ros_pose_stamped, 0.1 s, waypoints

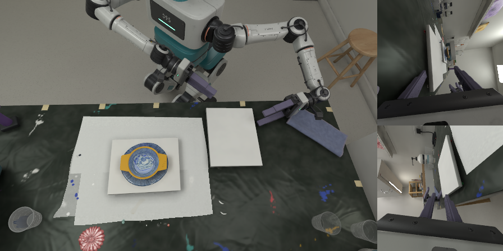R 260 356 94, -17 95 -26, -9 -28 -96, 30. L 185 577 63, 88 -45 -17, 15 -8 99, 91. Camera 717 562 809, -36 -23 -90, -66 75 7
right_pose: {position: {x: 0.2601, y: 0.3563, z: 0.0942}, orientation: {x: -0.793, y: -0.016, z: 0.097, w: 0.601}}
right_gripper: {position: 0.0296}
left_pose: {position: {x: 0.1852, y: 0.5774, z: 0.0629}, orientation: {x: 0.653, y: 0.400, z: 0.337, w: 0.548}}
left_gripper: {position: 0.0913}

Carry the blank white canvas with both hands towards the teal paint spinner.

right_pose: {position: {x: 0.2603, y: 0.3564, z: 0.0941}, orientation: {x: -0.790, y: -0.018, z: 0.095, w: 0.606}}
left_pose: {position: {x: 0.1846, y: 0.5789, z: 0.0593}, orientation: {x: 0.655, y: 0.398, z: 0.335, w: 0.548}}
